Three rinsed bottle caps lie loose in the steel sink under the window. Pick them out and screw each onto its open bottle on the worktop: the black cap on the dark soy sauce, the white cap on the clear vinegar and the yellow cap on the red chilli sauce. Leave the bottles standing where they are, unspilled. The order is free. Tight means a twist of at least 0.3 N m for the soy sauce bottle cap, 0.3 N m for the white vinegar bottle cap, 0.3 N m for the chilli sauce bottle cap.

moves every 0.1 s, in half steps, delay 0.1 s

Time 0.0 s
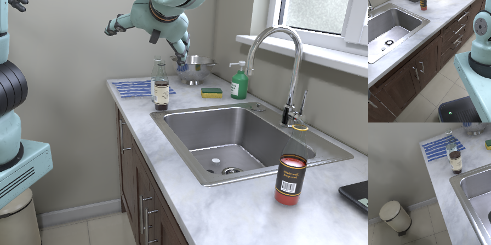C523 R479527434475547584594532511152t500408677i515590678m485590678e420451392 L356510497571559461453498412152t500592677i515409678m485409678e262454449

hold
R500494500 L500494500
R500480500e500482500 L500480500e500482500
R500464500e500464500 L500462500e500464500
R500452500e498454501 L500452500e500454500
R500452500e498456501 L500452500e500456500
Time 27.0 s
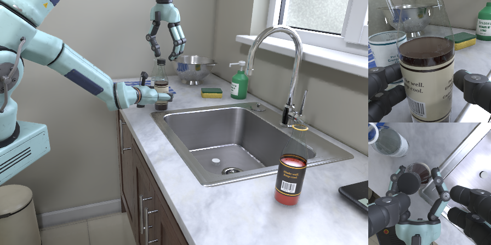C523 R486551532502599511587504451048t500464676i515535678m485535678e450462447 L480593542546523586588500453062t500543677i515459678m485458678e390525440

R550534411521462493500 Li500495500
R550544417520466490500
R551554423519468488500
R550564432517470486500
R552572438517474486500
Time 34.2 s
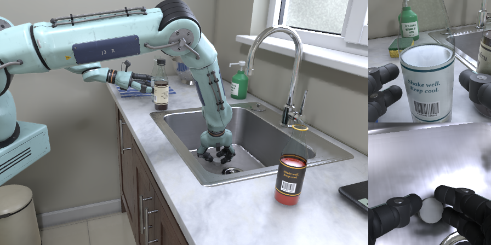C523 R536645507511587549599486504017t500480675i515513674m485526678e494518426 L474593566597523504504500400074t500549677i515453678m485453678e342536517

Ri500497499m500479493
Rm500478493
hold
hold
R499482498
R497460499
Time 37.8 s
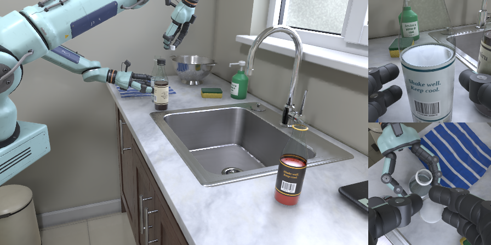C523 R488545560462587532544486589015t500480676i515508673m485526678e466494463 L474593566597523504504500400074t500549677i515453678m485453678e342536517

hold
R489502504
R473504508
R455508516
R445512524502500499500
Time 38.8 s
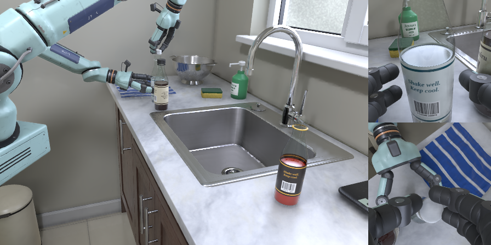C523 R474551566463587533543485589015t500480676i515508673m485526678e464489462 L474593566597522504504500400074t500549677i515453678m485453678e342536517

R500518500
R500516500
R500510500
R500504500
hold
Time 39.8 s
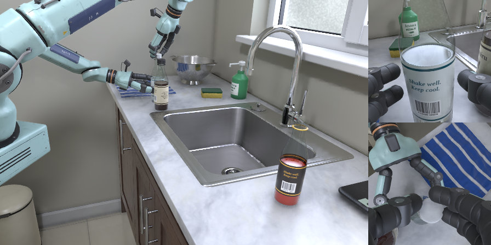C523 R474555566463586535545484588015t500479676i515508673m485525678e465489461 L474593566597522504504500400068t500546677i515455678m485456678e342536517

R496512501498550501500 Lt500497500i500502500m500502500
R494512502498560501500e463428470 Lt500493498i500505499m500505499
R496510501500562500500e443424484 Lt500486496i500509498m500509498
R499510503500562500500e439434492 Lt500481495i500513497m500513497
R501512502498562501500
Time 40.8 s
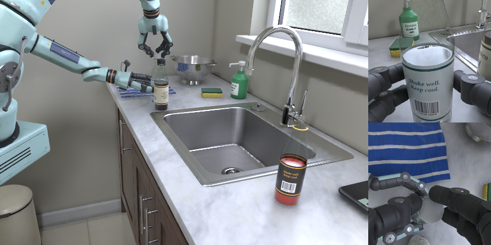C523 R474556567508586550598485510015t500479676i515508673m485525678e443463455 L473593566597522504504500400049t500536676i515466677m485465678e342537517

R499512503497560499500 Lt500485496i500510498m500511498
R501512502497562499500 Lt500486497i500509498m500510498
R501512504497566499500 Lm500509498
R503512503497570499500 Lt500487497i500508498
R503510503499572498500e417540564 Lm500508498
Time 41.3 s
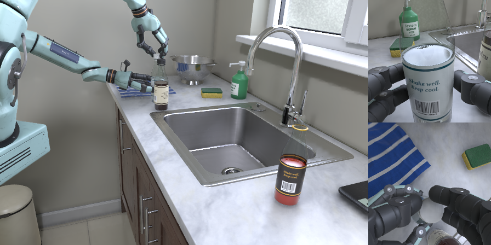C523 R474556568533587537589485456015t500479676i515508673m485525678e421461465 L473593566597523504504500400049t500537676i515465678m485465678e342537517

R503510503499574498500e432554565 Lt500487497
R505510503497574499500
R503510503497572499500
R503510503499568498500
R504510501499562498500
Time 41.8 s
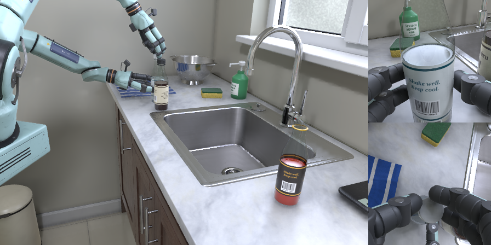C523 R475556568549587510545485412015t500479676i515508673m485525678e405475481 L473593566597523504504500400049t500537676i515465678m485465678e342537517

R504510501500556500500
R504510501498548501500
R502510499498534501500t500507498m500488497
R502510499498518501500t500500499m500499500
R499506498t500499500i500501500m500501500
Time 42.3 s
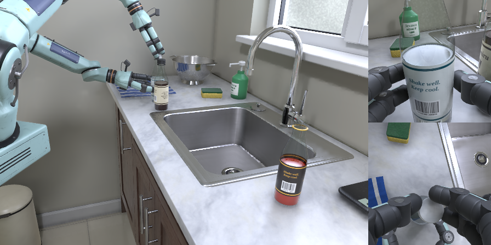C523 R476556568549587490506485401015t500479676i515508673m485526678e408495492 L473593566597523504504500400049t500537676i515465677m485465678e342537517

R502504499
R500500500t500499500i500502500m500501500
R500496500i500502500
Rt500495500i500506501m500505500
R502496499t500491500i500516503m500508500
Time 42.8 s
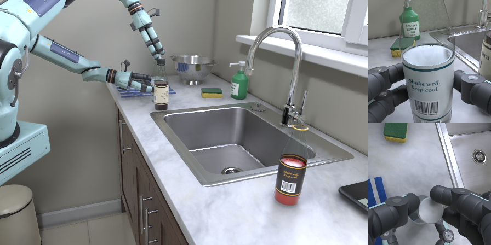C523 R476556568548587489505484401020t500476676i515510673m485527678e409497493 L473593567597523504504500400049t500537676i515465677m485465678e342537517

R499496498502492499500t500495500i500511503m500503500
R499496498502476499500t500497500i500510503m500502500
R496496499502462499500i500506502m500499500
R496498499503452501500i500506501m500499500
R497500499501444502500i500504501m500498500
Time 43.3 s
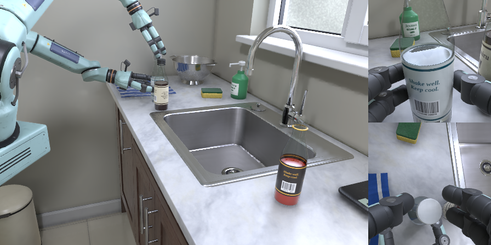C523 R476555568550587499524485404037t500469676i515525677m485532678e405488489 L473593567597522504504500400049t500537676i515465677m485465678e342537517

R497500497499436504500m500497500
R496500495499424504500
R496500495498418507500
R498500494496420508500i500501500
R503502495496426508500
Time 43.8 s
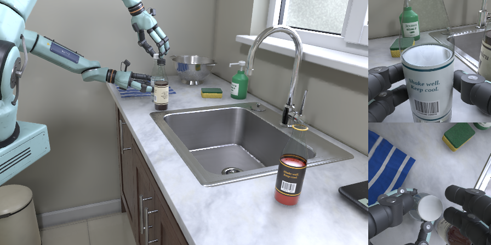C523 R474556568537589527578486438037t500469676i515528678m485529678e411468474 L473593567597522504504500400049t500537676i515465677m485465678e342537517

R503500497494430508500 L500500500
R503500497492434507500
R503500497492436507500
R503502497491438505500
R505500496489438504500
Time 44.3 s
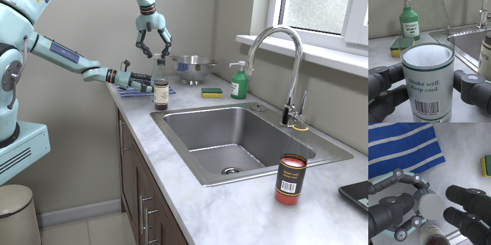C523 R474556567512592536599488496037t500469676i515529678m485529678e432465464 L473593567597523504504500400049t500537676i515465677m485465678e342536517

R503502497487438504500e556538505
R504502499486436502500
R506502498485436498500
R504502499484434497500 Lt500486497m500510498
R501502502484432495500e521570542
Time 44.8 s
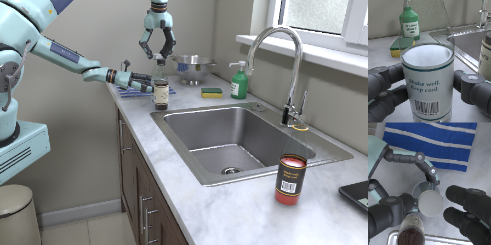C523 R474557566494597525585492552037t500469676i515529678m485529678e445474466 L473593566597523504504500400049t500537676i515465677m485465678e342536517

R503502501483432493500e518578545
R504502501484440490500
R500502500486448490500
R496500501491466492500
R498500501497486497500 Lt500488497m500509498
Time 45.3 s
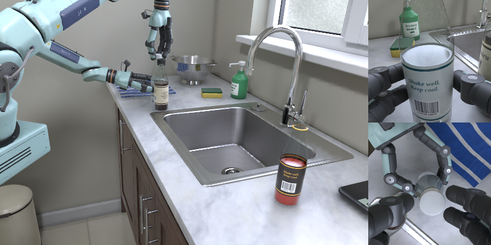C523 R475557566492599508546497589037t500469676i515529678m485529678e446491478 L473593567597522504504500400049t500536676i515465677m485465678e342536517

hold
hold
hold
hold
hold
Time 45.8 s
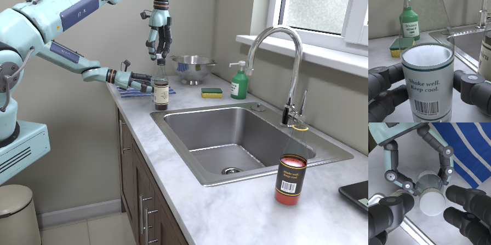C523 R475557566492599507543497590037t500469676i515529678m485529678e445493479 L473593566597522504504500400049t500537676i515465677m485465678e342536517

L498502501
hold
hold
hold
R499498503t500502500i500498500m500498500
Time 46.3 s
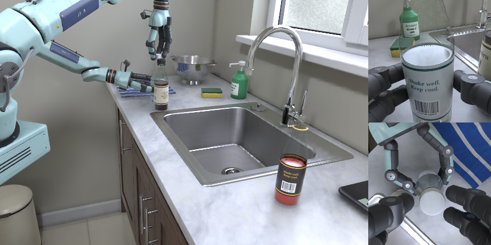C523 R475557566492599507543497590037t500469676i515529678m485529678e445493479 L473593567597522504504500400049t500537676i515465677m485465678e342537517

R499496504
R499498503t500511497i500491498m500492498
Rt500502500i500498500m500498500
Rt500503501i500497501m500497501
Rt500504499i500496499m500497499
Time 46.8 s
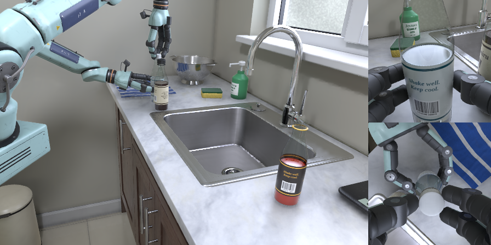C523 R475557566492599507543497590027t500475676i515524677m485525677e445494480 L473593567597522504504500400049t500537676i515465677m485465678e342536517

Rt500513496i500489497m500490497
Rt500513496m500490497
R500502500t500514495i500488496m500490497
R500504500t500517493i500486495m500488496
R501506502
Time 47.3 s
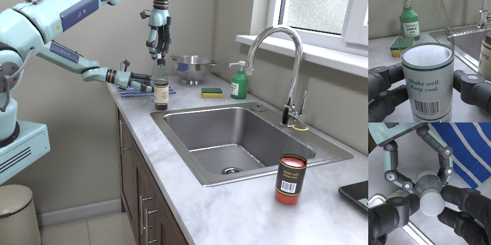C523 R474557566492599507543497590021t500478675i515522677m485521677e445494480 L473593567597522504504500400049t500537676i515465677m485465678e342536517

R501508502500502500500t500519493i500484495m500486496
R500510500500516500500t500521492i500482494m500484495
R500510500500534500500t500524490i500480493m500482494
R498510501498552501500t500525489i500479493m500481493
R499510503498564501500
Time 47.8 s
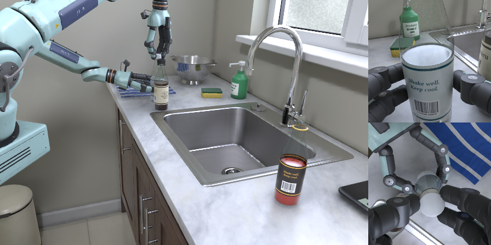C523 R474557566494599509558497582020t500478675i515521677m485521677e445492478 L473593567597522504504500400049t500536676i515465677m485465678e342537517

R499510503500570500500i500480493
R499510503500572500500
R498512501500574500500
R501512502500574500500e493490498
R501514502499572503500
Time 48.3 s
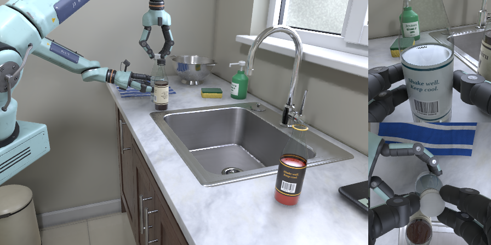C523 R474557567500599511595496531020t500478675i515521677m485521677e442486477 L473593567597522504504500400049t500536676i515465677m485464678e342537517

R501516502499572503500
R501518502498570501500
R499520503498568501500 L501502502
R501520504498564501500
R503522503498560501500
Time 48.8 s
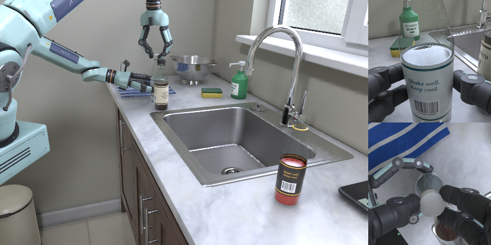C523 R474557567505599509595497470020t500478675i515521677m485520676e439485478 L473593566597522504504500400049t500536676i515465677m485464678e342537517

R503524503498554501500 Lt500487497m500510498
R503524501498550501500
R501526502498548501500
R503528503498546501500
R503530501498544501500
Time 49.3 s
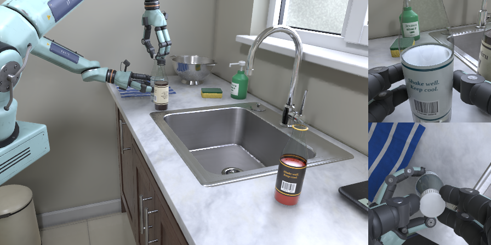C523 R474558567509599505572497430020t500479675i515521677m485520676e435487481 L473593566597522504504500400049t500536676i515465677m485464678e342537517

R503530501498544501500
R503532501496544501500
R505534503496544501500
R505534503498544501500
R503532501498544501500
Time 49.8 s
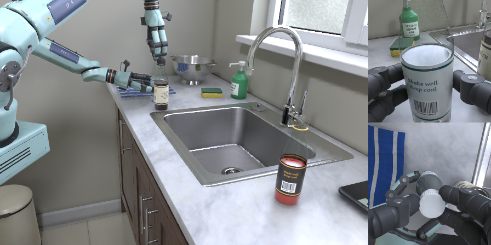C523 R474558568511599501540497408019t500479675i515520676m485521676e433492485 L473593566597522504504500400049t500536676i515465678m485464678e342537517

R503532501499538503500
R503530501499530503500
hold
hold
hold
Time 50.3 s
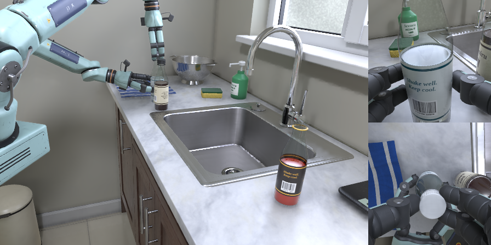C523 R474559568510599499519497402019t500479675i515521677m485521676e433496487 L473593566597522503503500400049t500536676i515464678m485464678e342537517

R502518499498502501500t500513495i500490497m500490497
R502508499498498501500t500501500i500499500m500499500
R502506499498496501500t500499500i500501500m500501500
R502504499 Lt500492498i500507498m500509498
R502500499500500500500t500500499i500501500m500501500 Lt500497500i500502500m500503500
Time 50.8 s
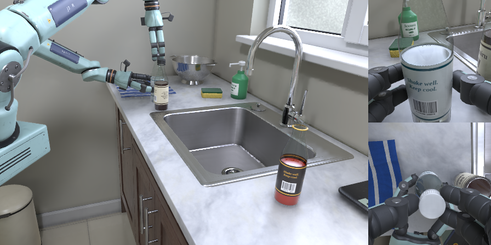C523 R474558568510599499522497402023t500476675i515522677m485522677e433496487 L473593566597522503503500400049t500536676i515464678m485464678e342537517

R502492499500498500500 L501500502t500499500i500499500m500499500
R500478500t500496500i500505500m500505500 Lt500500499
R501464497500496500500t500490501i500511500m500510501 Lt500500499i500499500m500499500
R509456476497482505500t500487501i500511500m500510501 Li500499500m500499500
R521454452495464510500t500492501i500507501 Lt500502500i500497500m500497500
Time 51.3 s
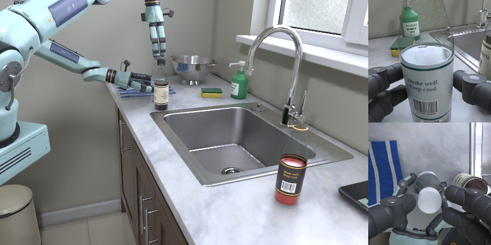C523 R474553567510599499525496403038t500469675i515530677m485529677e433496487 L473593567597523504504500400054t500538676i515462678m485462678e342537517

R532466429492446513500t500497501 Lt500507501i500493500m500493500
R537480417490434516500 Lt500512501i500491500m500491500
R539488410491428518500 Lt500509501
R540490408495424516500m500501500 Lt500504500
R542494407498420513500 L496494499
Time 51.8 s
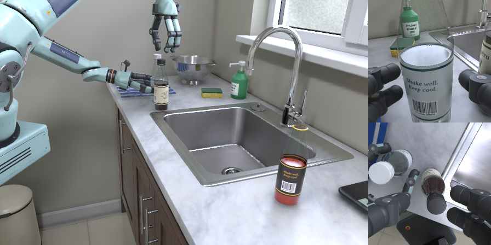C523 R483546547499600495572497431048t500464677i515535678m485534678e440481475 L473593567597522504504500400073t500549677i515454678m485453678e342537517

R542496407502418512500 L487484498
R541500410502418512500 L475472500
R540504412503418510500 L466460498
R539510417504416507500e534468429 L458450499
R539512419506416506500 L453444498e443440520
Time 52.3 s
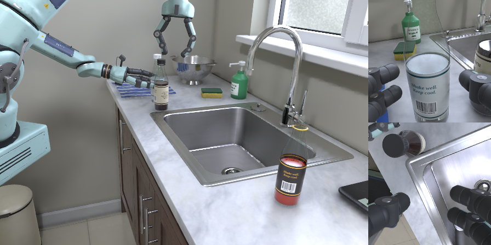C523 R494547523494600494600506499048t500464677i515535678m485534678e450468456 L468586567597522505505500400073t500549677i515453678m485452678e336529520

R541516418506418505500 L451442497e440440517
R540522420505416503500 L448440495
R541526422505414503500 L443440491
R541530424505414503500 L435446479
R544534426503414501500 L425454469
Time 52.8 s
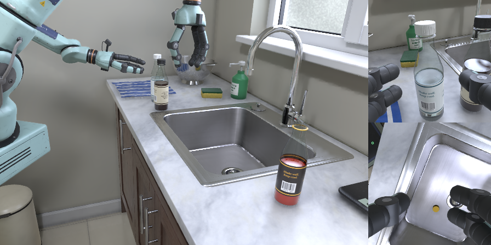C523 R505552502495600494572508569048t500464677i515535678m485534678e456462438 L454571565597522505505500400073t500549677i515453678m485452678e320513524

R541538431503414501500 L421460462
R539542436503416501500 L420462460
R539546437503416501500 L422464459
R540550439502416499500 L424464459
R540554441503418501500 L424462459
